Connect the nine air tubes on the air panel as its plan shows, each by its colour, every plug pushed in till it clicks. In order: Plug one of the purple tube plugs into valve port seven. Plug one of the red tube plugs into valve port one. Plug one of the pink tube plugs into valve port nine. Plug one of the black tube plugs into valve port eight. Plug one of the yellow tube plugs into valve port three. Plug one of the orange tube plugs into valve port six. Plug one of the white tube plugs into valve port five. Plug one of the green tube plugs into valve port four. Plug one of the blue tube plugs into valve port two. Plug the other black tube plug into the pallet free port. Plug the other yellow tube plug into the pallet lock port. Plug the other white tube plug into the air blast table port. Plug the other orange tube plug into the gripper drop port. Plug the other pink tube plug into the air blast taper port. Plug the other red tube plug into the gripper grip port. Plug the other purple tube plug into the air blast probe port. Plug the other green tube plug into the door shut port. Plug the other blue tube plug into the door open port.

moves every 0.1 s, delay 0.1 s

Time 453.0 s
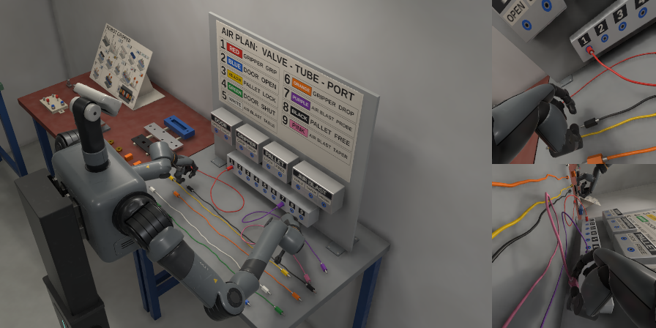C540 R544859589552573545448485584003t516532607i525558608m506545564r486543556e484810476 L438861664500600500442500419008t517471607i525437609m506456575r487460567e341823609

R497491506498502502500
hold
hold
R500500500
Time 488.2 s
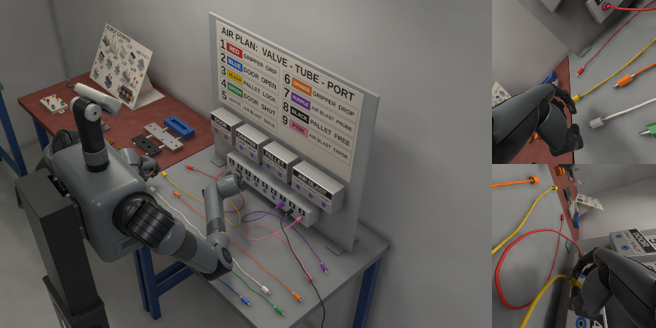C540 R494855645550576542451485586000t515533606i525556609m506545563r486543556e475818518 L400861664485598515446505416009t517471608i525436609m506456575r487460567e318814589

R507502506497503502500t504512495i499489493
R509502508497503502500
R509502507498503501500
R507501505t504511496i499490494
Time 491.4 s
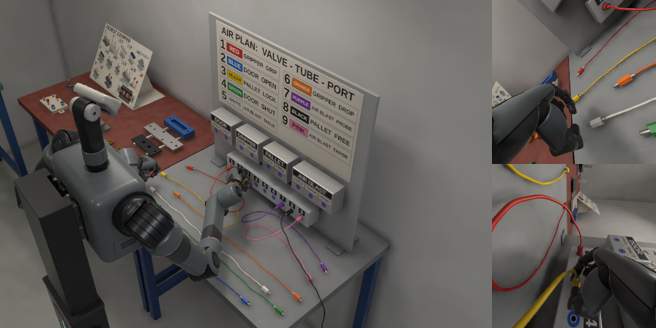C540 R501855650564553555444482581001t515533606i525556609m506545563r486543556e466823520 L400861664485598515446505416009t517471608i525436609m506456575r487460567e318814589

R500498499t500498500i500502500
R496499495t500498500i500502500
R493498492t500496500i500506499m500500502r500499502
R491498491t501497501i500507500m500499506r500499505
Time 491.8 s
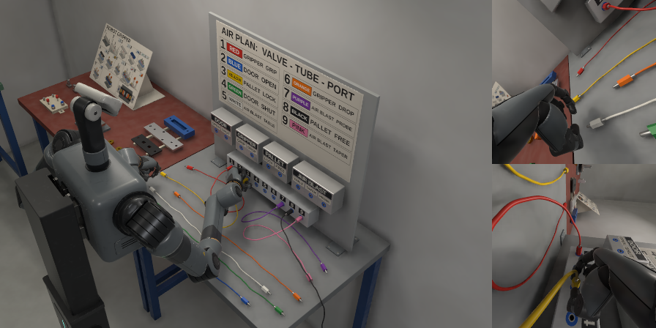C540 R500854649565552556444482581007t515529606i525560609m506545564r486542557e466823518 L401861664485598515446504416009t517471608i525436609m506456575r487460567e318814589

R490498491t501499501i500505500m500498507r500498506
R491498493t501500501i500501501m500499507r500498506
R495499496t501500500i500499500m500500505r500499505
Rt501500500m500501504
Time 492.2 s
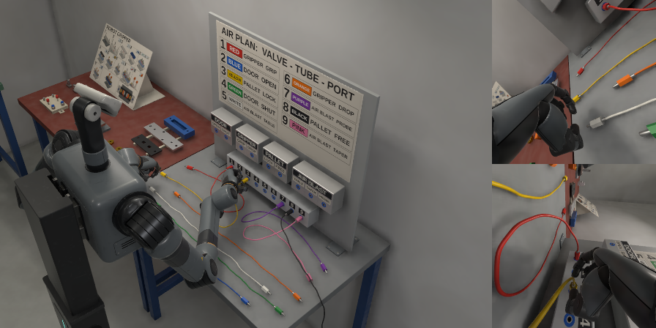C540 R496853646564552556444482581009t516528607i526565609m506543572r487540564e464825515 L400861664485598515446505416009t517471608i525436609m506456575r487460567e318814589

Rr500500502
Rr500500501
Rt500502500i500497500
Rt500505500i499495500
R500500500
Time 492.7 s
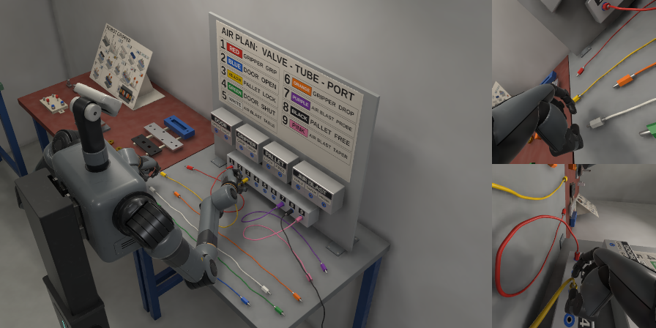C540 R496853646564552556444482581009t517528607i525563609m506544575r487540566e464825514 L400861664485598515446505416009t517471608i525436609m506456575r487460567e318814589

Ri499495500
hold
Rt500502500
Rt500502500
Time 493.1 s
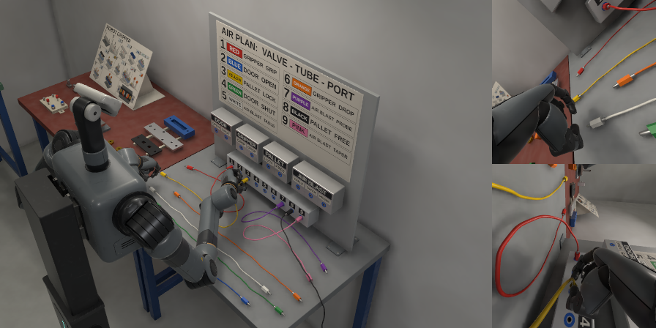C540 R496853646564552556444482581001t517533607i525557609m506544575r487540566e464825514 L400861664485598515446505416009t517471608i525436609m506456575r487460567e318814589

Rt500501500
Rt501502499i500497498m500500499
R499501500t500501500i500499500m500500501
Rt500502499i500498499m500499500
Rt500501501i500502501m500500501
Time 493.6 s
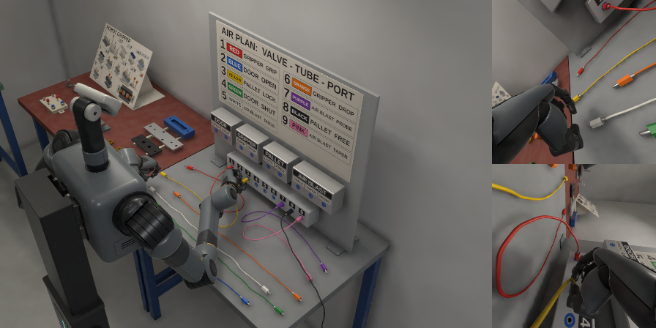C540 R496853646564552556444482581000t517535607i525555608m506544575r487540566e464825514 L400861664485598515446505416009t517471608i525436609m506456575r487460567e318814589

R500500501
R502500502
R504500504
R507500505
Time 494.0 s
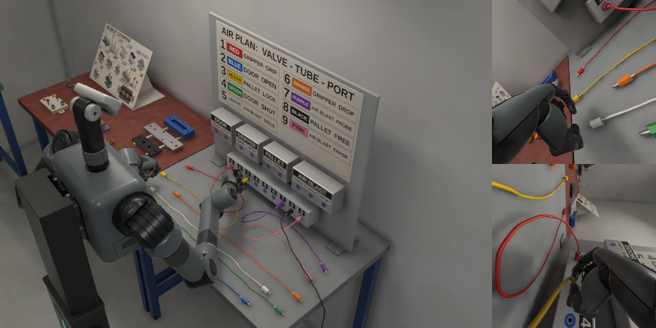C540 R496853646564552556444482581000t518536608i525557609m506544575r487540566e464825515 L400861664485598515446505416009t517471608i525436609m506456575r487460567e318814589

R510499507t499500500
R512500508i500499500
R513502508i500498499m500500499
R512502508t499503500i500496498m500500497r500500498
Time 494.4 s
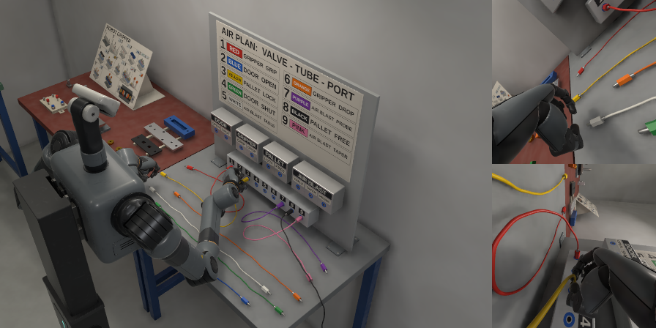C540 R498853648564552556444482581000t519537606i525556608m506544575r487540566e465824517 L400860663485598515446505416009t517471608i525436609m506456575r487460567e318814588

Rt499507499i499493497r500500497
Rt500511497i499489495m500500497r500500497
Rt500512496i499488494m500500497r500500497
Ri499489494
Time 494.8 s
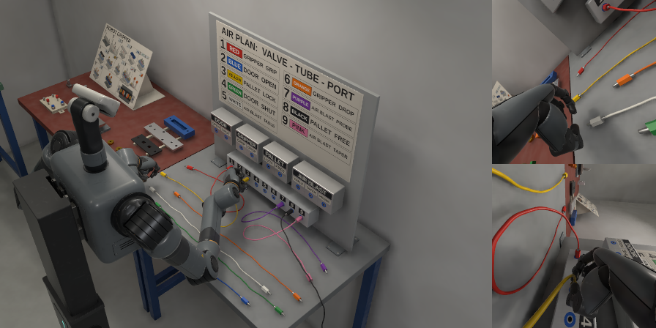C540 R498853648564552556444482581000t519537605i525556607m506544572r487540563e466824517 L400860663485598515446505416009t517471608i525436609m506456575r487460567e318814588

R509500505t500507498i500493496m500500499r500500499
R507500504t499499501i500502500m500500503r500500503
R505500503t498493502i500507501m500500505r500500505
R501498500499500501500t498491503i501508502
R497493497498501503500t498490504i501509503
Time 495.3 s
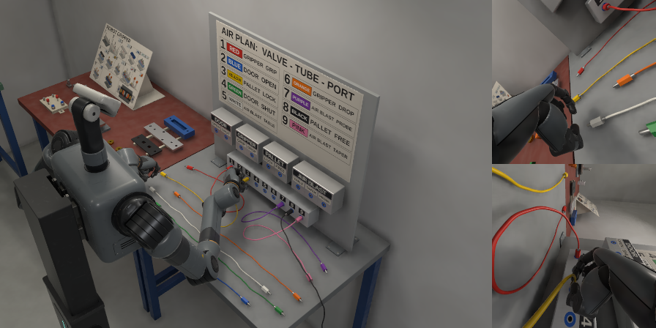C540 R498853648564552556444482581000t519537604i525557606m506544573r487540565e465824517 L400861664485598515446505416009t517471608i525436609m506456575r487460567e318814589

R492488493497501505500
R485482487494503508500t500499500i500501500
R481478480492507511500i500499500
R484479471491511513500
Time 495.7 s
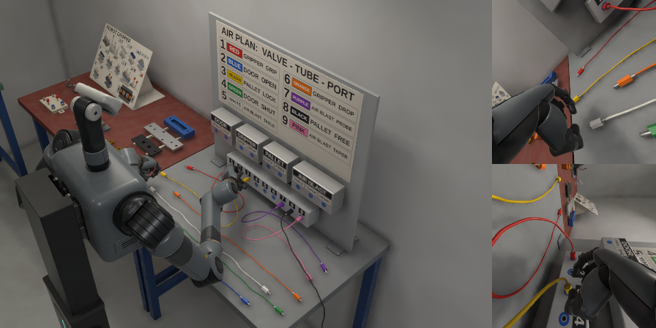C540 R495849645562560551448482583011t517527608i526565609m506544575r487540567e469823514 L401861664485598515446504416009t517471608i525436609m506456575r487460567e318814589

R491482463491514514500t500501500i500499500
R505488457494516512500
R518493452496517510500e484509473
R526496449498518509500e484508471
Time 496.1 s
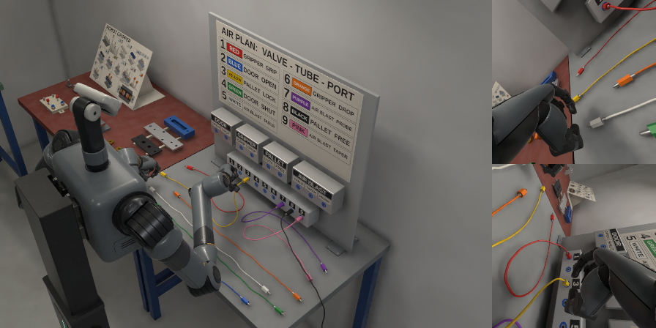C540 R491841629557576533468484593009t518529607i526564609m506544575r487540567e466826506 L400861664485598515446505416009t517471608i525436609m506456575r487460567e318814589

R529497448498519508500
R531499447498518507500
R531499447498518507500
R531498446498519507500
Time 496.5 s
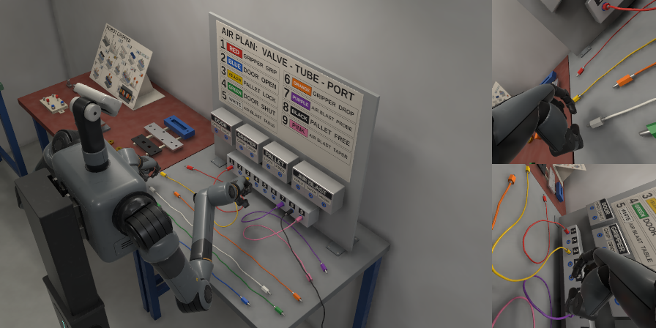C540 R503840603552584515498484599009t518529607i525564609m506544575r487540567e459828490 L400861664485598515446505416009t517471608i525436609m506456575r487460567e318814589

R532498444498519507500
R532498445498519507500
R531499446498519508500
R530501447499519508500
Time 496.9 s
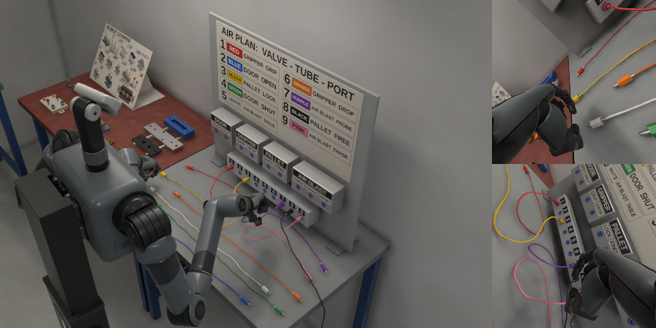C540 R515839583546589501523486596009t518529607i525564609m506544575r487540567e456828482 L400861664485598515446505416009t517471608i525436609m506456575r487460567e318814589

R529504448500519508500
R528510448501520508500
R527516449503521509500
R525522451504521509500
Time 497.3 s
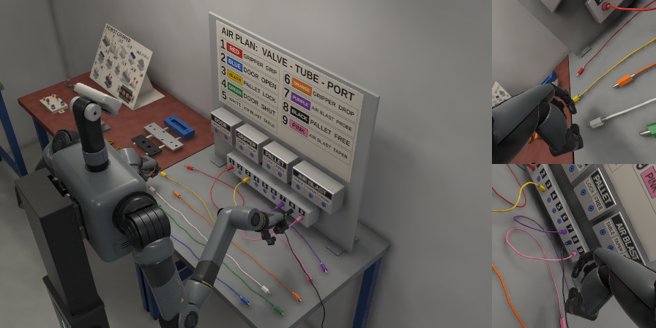C540 R526841560533594491551490586009t518529607i525564609m506544575r487540567e451827475 L400861664485598515446505416009t517471608i525436609m506456575r487460567e318814589

R523524453505521509500
R522525453506522509500
R521525454506522509500
R520524457505520508500
